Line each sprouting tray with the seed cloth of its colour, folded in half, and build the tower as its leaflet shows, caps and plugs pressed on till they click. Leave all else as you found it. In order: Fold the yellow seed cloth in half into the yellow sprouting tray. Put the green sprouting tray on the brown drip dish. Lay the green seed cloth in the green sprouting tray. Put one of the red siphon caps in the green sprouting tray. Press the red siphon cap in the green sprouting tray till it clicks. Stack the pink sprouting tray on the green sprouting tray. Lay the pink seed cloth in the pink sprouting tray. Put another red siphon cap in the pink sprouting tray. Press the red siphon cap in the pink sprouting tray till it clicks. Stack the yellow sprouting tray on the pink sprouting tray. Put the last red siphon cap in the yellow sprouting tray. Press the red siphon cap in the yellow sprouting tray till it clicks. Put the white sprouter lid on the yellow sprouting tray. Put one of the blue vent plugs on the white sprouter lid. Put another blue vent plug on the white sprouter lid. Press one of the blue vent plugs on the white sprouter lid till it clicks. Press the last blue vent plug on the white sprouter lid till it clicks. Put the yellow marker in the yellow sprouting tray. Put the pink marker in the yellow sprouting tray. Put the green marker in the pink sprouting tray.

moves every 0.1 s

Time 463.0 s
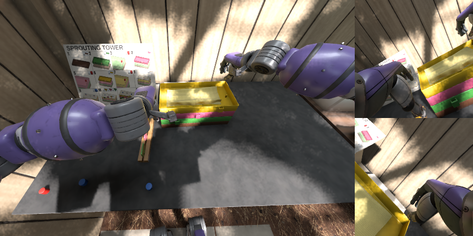C551 R555574380499593537470464589020t515529624i520564625m504564625r488565621e612535283 L476580330505593537515536408052t516501624i515413625m506456574r490460566e404554272

R506496498500491500500 L459511491500495501500t499487500i500513500e471499470
R505496499500490500500 L458510491500495500500t500486500i500512500e472497468
R505496499500490500500 L460510491500495500500t500488500i500507500e474495468
R506496499500491500500 L460510489500495500500t500489500i500505500e476494466
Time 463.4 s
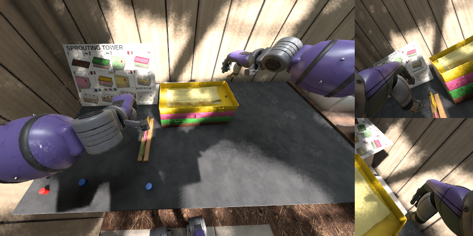C551 R557572379494593537458464583020t515529624i520564625m504564625r488565621e614533280 L458584326502593537522536409030t515486624i515426625m506456574r490460566e392553258

R505497498500491501500 L462510486500495500500t500491500e478493465
R504498498500491500500 L463510486500495500500t500499500i500506500m500500499
R505497499500491500500 L462509486500495500500t501501500i500502500m500501500
R505497499499491500500 L463509486499495500500t500501500m500501500
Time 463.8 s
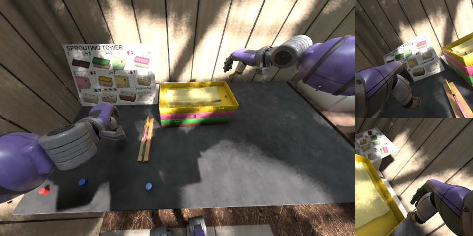C551 R559571379489593536447464577020t515529624i520564625m504564625r488565621e615532279 L441588320499593537529536411022t515480624i515431625m506456574r490460566e383549242

R504497499500491500500 L464509485500496500500t501492499i501506499m500500499r500500499
R504498499500491500500 L463510485500496500500t500498500i500499500m500499500r499500500
R505498499500491500500 L461510485500495500500t500497500i500503500r499500500
R504497499500492500500 L463509486500495500500i499497500m500500501r500500501
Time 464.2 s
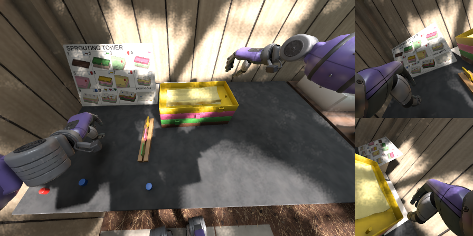C551 R561570378484593534437464569020t515529624i520564625m504564625r488565621e615532279 L425593314497593537535536413018t515477624i516432625m506456574r489460566e378543226

R504497499500491500500 L463510486500495501500i499498500
R504497499500491500500 L463510486500495500500r501500500
R504498499500491500500 L464509484500496500500
R504498499500492500500 L470508476500496500500
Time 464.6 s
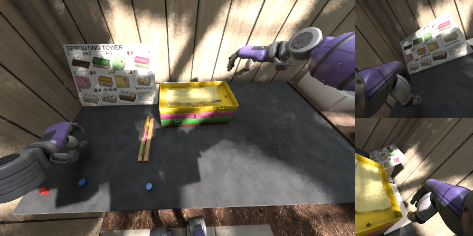C551 R562569377480593531429464560020t515529624i520564625m504564625r488565621e614533280 L409597307494593537541536416018t515476624i515430625m506457574r490460566e376536213

R504498499500492500500 L478508468500496500500
R504499499500492500500e497498505 L481508464500495500500
R504499499500492500500 L480508463499495500500
R504499500500493500500 L481507465500496500500e506481475
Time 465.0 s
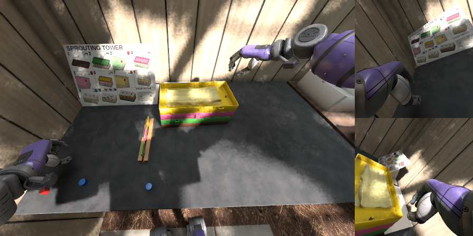C551 R564568377476593529423464552020t515529624i520564625m504564625r488565621e613533282 L401600294492593536546536419018t515476624i515430625m506457574r490460566e377526202

R504499500500492500500 L481508464500496500500e507481475
R504499499500492500500 L481508464500496500500
R504499499500492499500 L481508464499496500500
R504499499500493499500 L481508464499496500500
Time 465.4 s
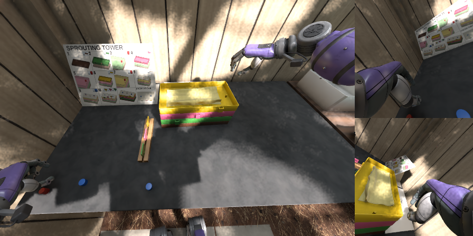C551 R565567376473593526417464543020t515529624i520564625m504564625r488565621e611533284 L392603278490593536550536421018t515476624i515430625m506457574r490460566e381517192

R503499500499493500500 L482507467500496500500
L489505479
R500499500500499500500 L496502493
hold
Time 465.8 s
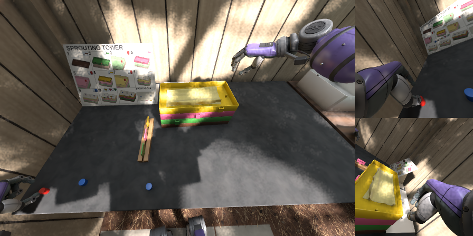C551 R566567376471593524414464536020t515529624i520564625m504564625r488565621e609534287 L386605267488593535554536424018t515476624i515430625m506457574r490460566e383513188

hold
L500505500
L500511500
R500501500 L499514501
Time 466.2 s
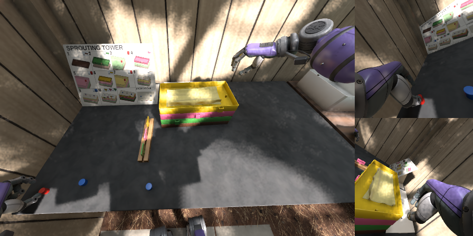C551 R566567376471593524414464536020t515529624i520564625m504564625r488565621e609534287 L386608267488593535554536424018t515476624i515430625m506457574r490460566e382515189

L499514501500499500500
L499514500
L500512499
L500507500
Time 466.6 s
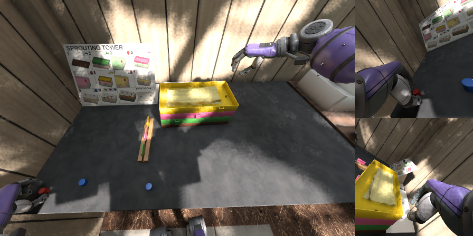C551 R566567376471593524414464536020t515529624i520564625m504564625r488565621e609534286 L386613267488593535554536424018t515476624i515430625m506457574r490460566e380519192

L500502500
Lt500501500
Lt500502500
Lt500499500i500502500
Lt500497500i500505500
Lt500497501
Li500505500
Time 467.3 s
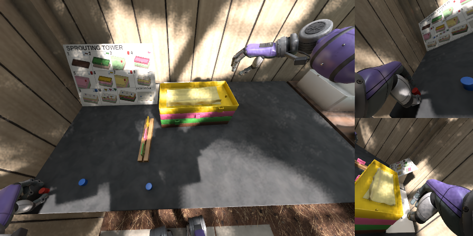C551 R566567376471593524414464536020t515529624i520564625m504564625r488565621e609534287 L386614267488593535554535424013t515473624i515433625m506457574r490460566e380519192

Lt499497500i500505500
Lt499495500i500505500
Li500505500
Lt500496500i501505500
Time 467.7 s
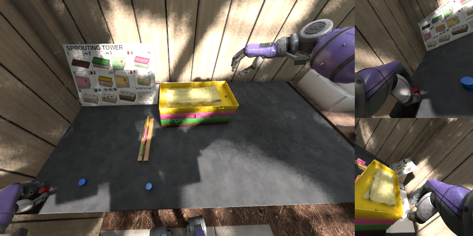C551 R566567376471593524414464536020t515529624i520564625m504564625r488565621e609534286 L386614267488593535554535424008t515470625i515438626m506457574r490460566e380519192

Li500504499
Lt501491497i502510496m500500498r500500498
Lt501485495i502515494m500500497r500500497
Lt502483494i503515494
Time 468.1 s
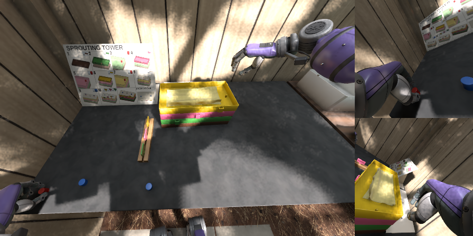C551 R566567376471593524414464536020t515529624i520564625m504564625r488565621e609534286 L386614267488593535554535424005t515469624i516441625m506457573r490460564e380519192

Lt502482494m500500497r500500497
Lm500500497r500500497
Li502515495m500500497
Lm500500497r500500497
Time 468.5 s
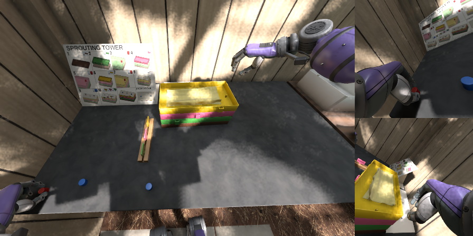C551 R566567376471593524414464536020t515529624i520564625m504564625r488565621e609534286 L386614267488593535554536424004t515468624i517441625m506456569r490460561e380520193

hold
Lm500500497r500499497
hold
Lm500500497r500499498
L500495500
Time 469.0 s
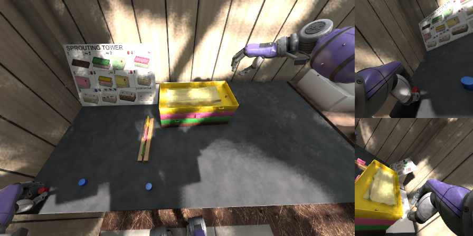C551 R566567376471593524414464536020t515529624i520564625m504564625r488565621e609534286 L386614267488593535554536424004t515468624i516441625m506456565r490459557e380520193

L500491500t502484495m500499498r499499499
L500489500
L501488502500499500500
L504488512500495500500
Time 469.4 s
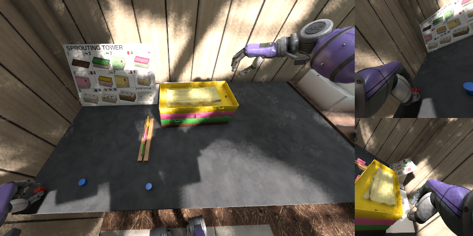C551 R566567376471593524414464536020t515529624i520564625m504564625r488565621e609534286 L386609267488593535555535424005t515468624i516441625m506455564r489458556e381516190

L509488523500490500500
L511488528500488500500
L512488529500487500500
L512488528500487500500
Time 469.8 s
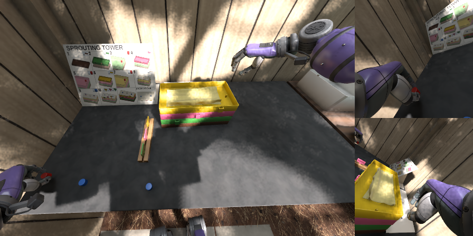C551 R566567376471593524414464536020t515529624i520564625m504564625r488565621e609534286 L389605277483593533565536433005t515468624i516441625m506455564r489458556e378524198

L512488527500487500500
L512488528500487500500
L513488528500489500500
L520488526
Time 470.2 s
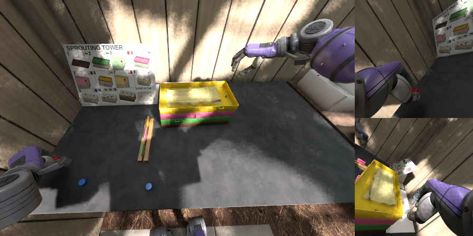C551 R566567376471593524414464536020t515529624i520564625m504564625r488565621e609534286 L395599290477593529578535448005t515468624i516441625m506455564r489458556e376536213

L528487525500501501500
L531487523500504501500e504515535
L531488524500505500500e506512536
L531488525500505500500
